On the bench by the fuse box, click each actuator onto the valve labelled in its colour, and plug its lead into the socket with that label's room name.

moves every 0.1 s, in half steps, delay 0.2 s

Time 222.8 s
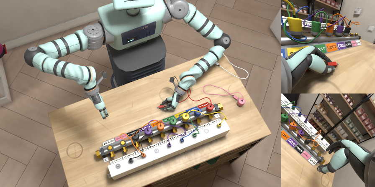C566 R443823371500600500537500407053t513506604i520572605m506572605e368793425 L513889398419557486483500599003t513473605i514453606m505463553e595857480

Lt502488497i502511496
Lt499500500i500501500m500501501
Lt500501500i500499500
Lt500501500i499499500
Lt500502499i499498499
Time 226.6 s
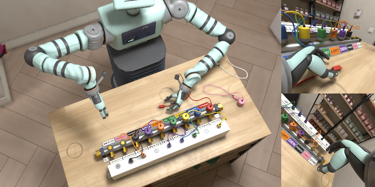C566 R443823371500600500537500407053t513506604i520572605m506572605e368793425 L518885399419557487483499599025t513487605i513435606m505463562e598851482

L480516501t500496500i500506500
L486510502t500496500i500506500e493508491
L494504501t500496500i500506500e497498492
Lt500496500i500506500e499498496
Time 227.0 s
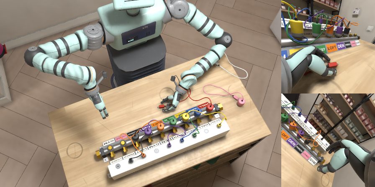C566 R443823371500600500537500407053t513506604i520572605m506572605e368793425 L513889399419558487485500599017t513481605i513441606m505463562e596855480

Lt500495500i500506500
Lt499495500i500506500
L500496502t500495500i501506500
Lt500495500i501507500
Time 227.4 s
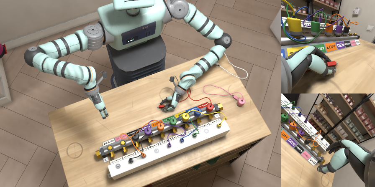C566 R443823371500600500537500407053t513506604i520572605m506572605e368793425 L513889399419558487485500599008t513476605i513448606m505463562e595855480

Lt501496499i501505499
Lt501489496i502512495m500500499
Lt502482493i503518491m500500497
Lt502479492i504520490
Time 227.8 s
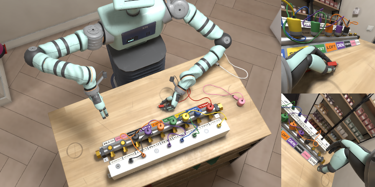C566 R443823371500600500537500407053t513506604i520572605m506572605e368793425 L513889399419558487485500599004t513474605i513451606m505463562e595855480

Lt502479492i503520491m500500497
Lm500500497
hold
Lm500500497
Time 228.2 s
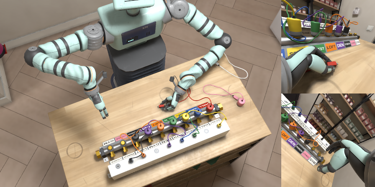C566 R443823371500600500537500407053t513506604i520572605m506572605e368793425 L513889399419558487485500599003t513473604i513453605m505463559e595855480

hold
hold
L502480502500500498500m500500498
L502462502501498494500
L506442503502498484500
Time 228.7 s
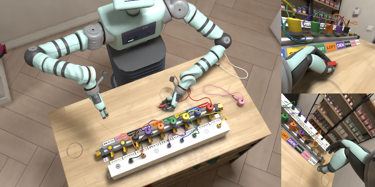C566 R443823371500600500537500407053t513506604i520572605m506572605e368793425 L513889399419558487485500599002t513472604i513452606m505463555e596854480

L512424503503498474500m500499498
L522412505504496464500
L533408506506496454500
L548412504508496449500
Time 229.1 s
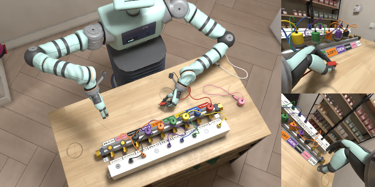C566 R443823371500600500537500407053t513506604i520572605m506572605e368793425 L515876399429569487483501598003t513472604i513452606m506462553e599840475

L559420499508496449500
L566430488509496447500
L571438477511494447500
L569446460511494447500
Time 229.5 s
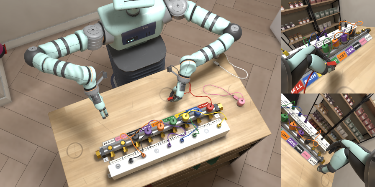C566 R443823371500600500537500407053t513506604i520572605m506572605e368793425 L527859399460591489480503598003t513472604i513452606m506462552e599816471

L565452448511494447500
R500498502 L561458435511494447500
L556462426511494447500
L552472422511494447500
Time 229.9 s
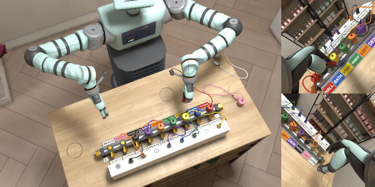C566 R443823371500600500537500407053t513506604i520572605m506572605e368793425 L543848389499600496477503597003t513472604i513452606m506462552e592803463

L548484419511494447500
L546504421508494451500
L544520425508494455500
L539536434506496465500
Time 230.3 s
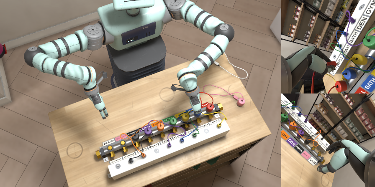C566 R443823371500600500537500407053t513506604i520572605m506572605e368793425 L555843372536593506474504596003t513472604i513452606m506462552e577801450

L531546449503498476500
L520542468500500486500
L512530483
L507518493
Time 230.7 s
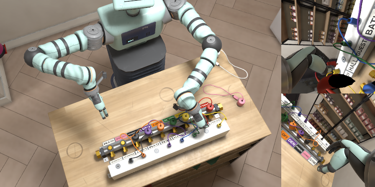C566 R443823371500600500537500407053t513506604i520572605m506572605e368793425 L563851359556582512472505596003t513472604i513452606m506462552e567808442

L504508499
L502504500
hold
hold
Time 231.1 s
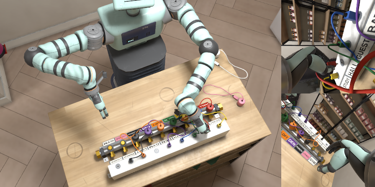C566 R443823371500600500537500407053t513506604i520572605m506572605e368793425 L565855357557581511472506596003t513472604i513452606m506462552e566810441

hold
hold
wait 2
L501496506
hold
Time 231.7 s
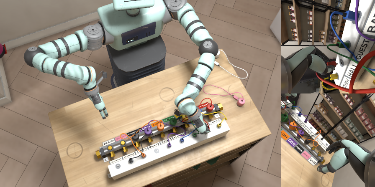C566 R443823371500600500537500407053t513506604i520572605m506572605e368793425 L565855356557581511472506596003t513472604i513452606m506462552e566810441

hold
hold
L500502502
L500508502502500502500
L500512504
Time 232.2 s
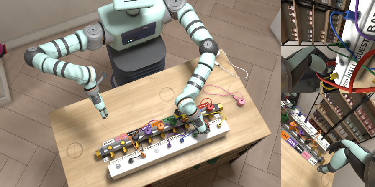C566 R443823371500600500537500407053t513506604i520572605m506572605e368793425 L564855357557581511472506596003t513472604i513452606m506462552e566811441

L500512504
L500508504
L500506504
hold
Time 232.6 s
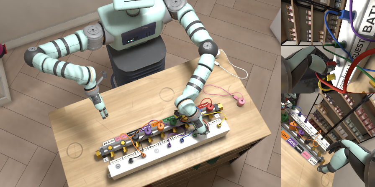C566 R443823371500600500537500407053t513506604i520572605m506572605e368793425 L564858357556582512472505596003t513472604i513452606m506462552e565812441

L501500504
hold
hold
L502504502498500502500
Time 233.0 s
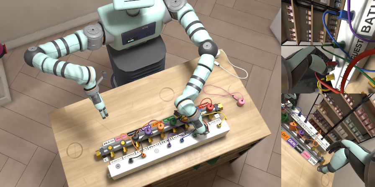C566 R443823371500600500537500407053t513506604i520572605m506572605e368793425 L564859357556582512472505596003t513472604i513452606m506462552e565812441

L504508502
L504512502498500502500
L502512502496500501500
L501514504494500499500
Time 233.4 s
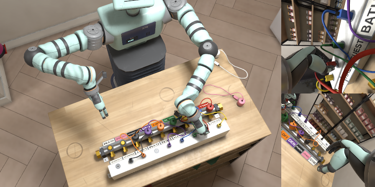C566 R443823371500600500537500407053t513506604i520572605m506572605e368793425 L564860356556582510472507596003t512472604i513452606m506462552e566813441

L501514504t504481493
L501514504496500500500
L501516504496500500500
L501516504498500500500
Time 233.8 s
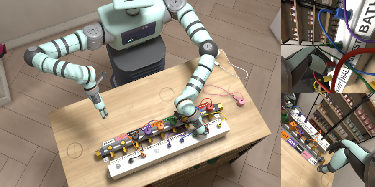C566 R443823372501600500537500407053t513506604i520572605m506572605e368793425 L564861356557582507472511595002t511471604i513452606m506462552e567814441

hold
hold
L504506500508500503500
L504496500515500506500
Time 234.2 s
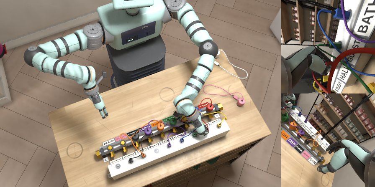C566 R443823372501600500537500407053t513506604i520572605m506572605e368793425 L564861356557582506472513595002t510471603i513451606m506462552e567814441

L504494502e491492495
L502494502t503481493e496490500
hold
hold
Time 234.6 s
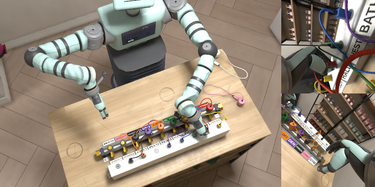C566 R443823371500600500537500407053t513506604i520572605m506572605e368793425 L564861356555582511472506596003t512472604i513452606m506462552e565813441

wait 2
L501498504t501489497i502511496
L501502504t499500500i500501500
Lt500501500i500499500
L501500504t500501500i500499500
L500494504t501502500i500499500
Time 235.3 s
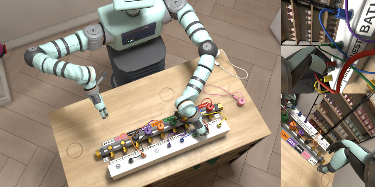C566 R443823371501600500537500407053t513506604i520572605m506572605e368793425 L564861356555582511472506596005t511473604i513451606m506462552e565813441

L496484501t501503500i500498500
L488470499t501508500i500490499m500501504
L482458498t501509500i500488499
L478450499t500506500i499491499m500501507
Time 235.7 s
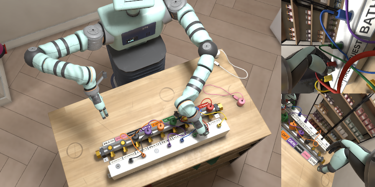C566 R443823371500600500537500407053t513506604i520572605m506572605e368793425 L563859356555582512472505596008t512476604i513448606m506462552e564811440

L476448497i500496500
L482458498m500500505
L488470499
L496484501
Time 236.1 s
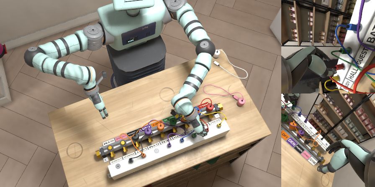C566 R443823371500600500537500407053t513506604i520572605m506572605e368793425 L558849355555582512472505596020t513483604i513438605m506463560e560807439

L500494504
Lm500500501
hold
L503494506
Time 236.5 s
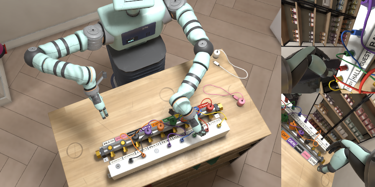C566 R443823371500600500537500407053t513506604i520572605m506572605e368793425 L557847354555583512472505596020t512483604i513438605m506463562e559807439

L518480514500502502500
L537466525499504506500
L556460537499504510500
L569458545499506512500
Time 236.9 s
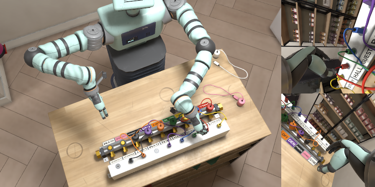C566 R443823371501600500537500407053t513506604i520572605m506572605e368793425 L561843356554583511473505596020t512483604i513438605m506463562e565804442

L578464552500508514500e579478558
L584470555500508516500
L586474555500508516500
L586478553498508516500
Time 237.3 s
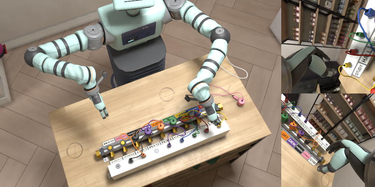C566 R443823371500600500537500407053t513506604i520572605m506572605e368793425 L575836365547588507478504597020t512483604i513438605m506463562e578800451

L586480555500508516500
L588480555500508516500
L588482555500508516500
L586484555500508516500
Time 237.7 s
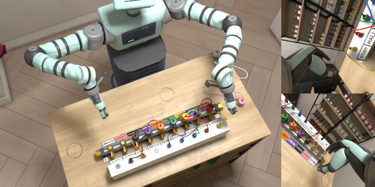C566 R443823371501600500537500407053t513506604i520572605m506572605e367793425 L596832378535594503485502599020t512483604i513438605m506463562e596800471

L586486555500508516500
L586486555500506516500
L584488553500506514500
L578490550501506510500
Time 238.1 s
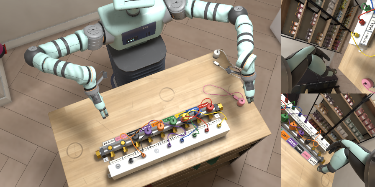C566 R443823371500600500537500407053t513506604i520572605m506572605e368793425 L612830388525597502490501599020t512483604i513438605m506463562e602802481

L567490545501504506500
L552492535
L530494520
hold
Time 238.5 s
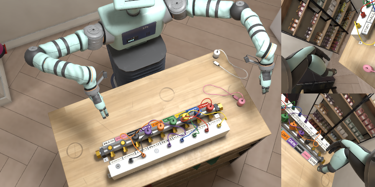C566 R443823372500600500537500407053t513506604i520572605m506572605e368793425 L629828399518598501493500600020t512483604i513438605m506463562e605803490

hold
hold
hold
hold
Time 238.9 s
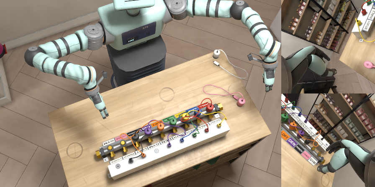C566 R443823371500600500537500407053t513506604i520572605m506572605e368793425 L631828400518598501493500600020t512483604i513438605m506463562e605803490

L496496501
hold
hold
hold
B500497500
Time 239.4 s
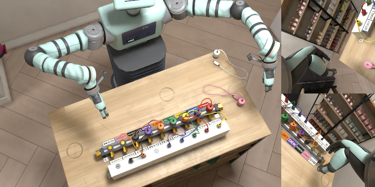C566 R443823371500600500537500407053t513506604i520572605m506572605e368793425 L630828399518598502493500600020t512483604i513438605m506463562e605803490

B500486500
B499472500
B499459500
B499448499
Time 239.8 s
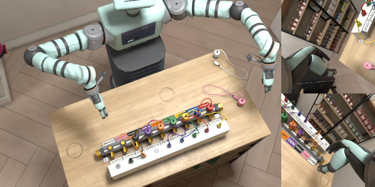C566 R442822371500600500537500407053t513506604i520572605m506572605e365793424 L629829399517599501493500600020t512483604i513438605m506463562e603803489

B499443499
B499442499
B499446499
L511502507500500502500 B499453500
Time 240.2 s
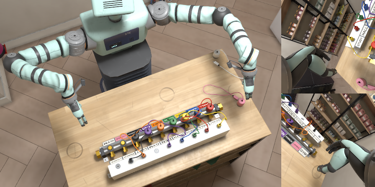C566 R413823360501600500537500407053t513506604i520572605m506572605e339793415 L601827388518598502494500600020t512483604i513438605m506463562e577803479

L509502507 B499465500
B499478500
hold
hold
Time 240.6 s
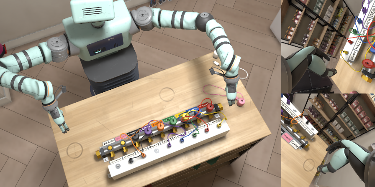C566 R398823355501600500537500407053t513506604i520572605m506572605e325793409 L585827382518598502494499600020t512483604i513438605m506463562e562804474

hold
hold
hold
hold
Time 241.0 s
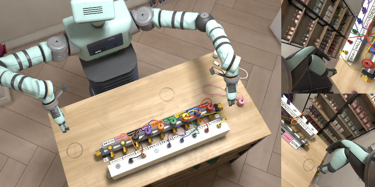C566 R401823356500600500537500407053t513506604i520572605m506572605e324793409 L588828383517599501493500600020t512483604i513438605m506463562e562804474

hold
hold
hold
hold
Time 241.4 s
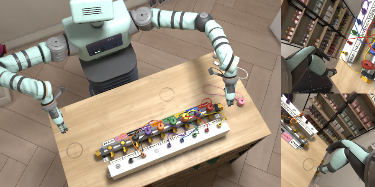C566 R399823355501600500537500407053t513506604i520572605m506572605e324793409 L586828383518598502494500600020t512483604i513438605m506463562e562803474

E505499
E524496
E555491
E585486
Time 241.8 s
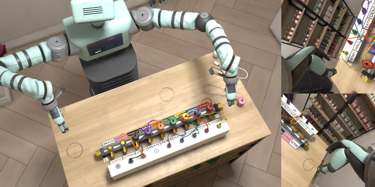C566 R400823355500600500537500407053t513506604i520572605m506572605e324793409 L587828383518598502494500600020t512483604i513438605m506463562e562803474

E603484
E601484
E579488
hold
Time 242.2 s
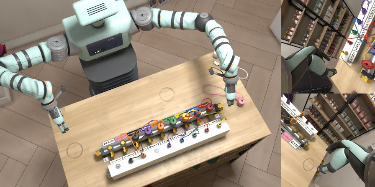C566 R399823355500600500537500407053t513506604i520572605m506572605e324793409 L587828383518598502494500600020t512483604i513438605m506463562e562803474

hold
hold
hold
hold
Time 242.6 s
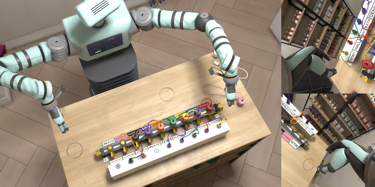C566 R399823355500600500537500407053t513506604i520572605m506572605e324793409 L587828383518598502494500600020t512483604i513438605m506463562e562803474

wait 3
Lt500505501i500494501m499500507
Lt500514501i503486501m499493523
Lt500522500i504478500m499471539
Lt500522498i506480498m500452534
Lm501460520
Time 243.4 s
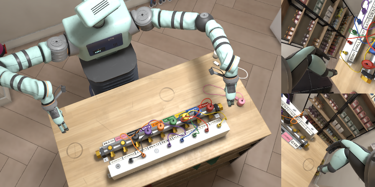C566 R399823355500600500537500407053t513506604i520572605m506572605e324793409 L587828383518598502494500600034t512492606i514428607m504462578e562803474

Li503495498m501474503
Lm501487499
hold
Lm500496500
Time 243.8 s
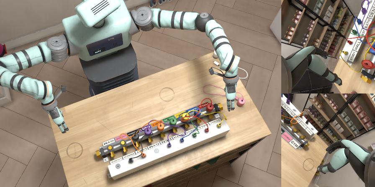C566 R399823355500600500537500407053t513506604i520572605m506572605e324793409 L587828383518598502494500600081t512509604i519414605m505416606e562803474

hold
hold
L514504512499488502500t500492501i500503500m500505500
L532512521499474504500i500508500m500511500
L541520529499464504500t500493501i500508500m500512500
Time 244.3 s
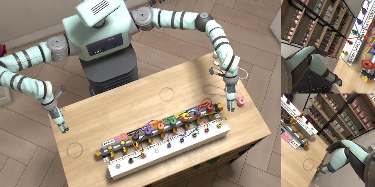C566 R399823355500600500537500407053t513506604i520572605m506572605e324793409 L587828383517598502492500600081t512510603i520414605m506410605e562804475

L544528529499456504500t500495500m500505500
L542536528498450506500t500496500i501500499m500504500
L541540526498446506500t500499500i500497499m500501500
L538542527496446505500t500495501i500501500m500505500
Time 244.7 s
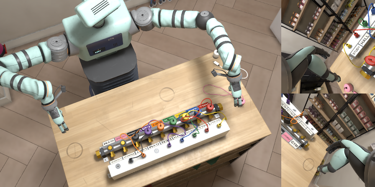C566 R400823356500600500537500407053t513506604i520572605m506572605e324793409 L596834389512599505463500593066t512501605i520424606m506421605e563805478

L538544527495446506500t500498500i500501500m500501500
L538544527493446505500t500493500i500503500m500503500
L536544525495446503500t501487499i500507500m500506499
L535546524495448503500t500501500i501500500m500499500
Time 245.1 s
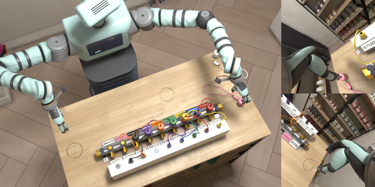C566 R399823355500600500537500407053t513506604i520572605m506572605e324793409 L604843393506600506433500574061t512497605i520423606m505425605e564806479

L535548524495448503500t500505500i500498500
L530550523493452502500
L529550522494460500500
L521544518497472500500
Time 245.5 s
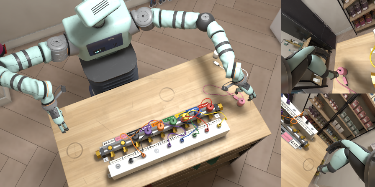C566 R400823355500600500537500407053t513506604i520572605m506572605e324793409 L613855399500600502407499537058t513495605i520425606m506425605e564810477

L515536513497482500500
L509520508
L502506504500498500500
hold
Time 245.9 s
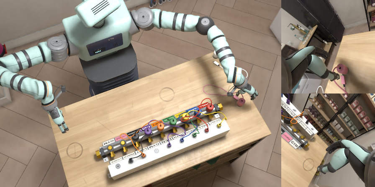C566 R400823355500600500537500407053t513506604i520572605m506572605e324793409 L618865402500600500402500519061t513497605i520424605m506424605e564814476

hold
hold
hold
L499512502t500497500i500504500m500505500e498500493
L499530502500502500500
